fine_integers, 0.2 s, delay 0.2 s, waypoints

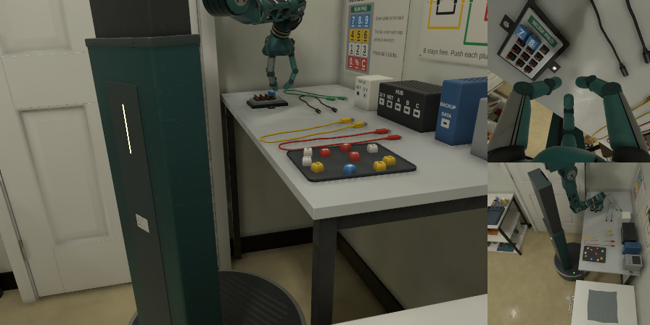R 409 77 80, 1 0 -100, -33 -94 0, 28, tips 0 -22 152, 19 11 153, -19 11 153. Base. Camera -521 -652 269, 67 65 -36, 68 -73 -4
40863,7687,7981,-30944,5228,-90,2764,0,-2219,15235,1906,1101,15278,-1918,1108,15264,0,0,0

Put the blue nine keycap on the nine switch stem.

35448,-2274,7714,-31655,-1765,-1201,2778,0,-2265,15239,1946,1121,15279,-1955,1126,15264,1,2,5
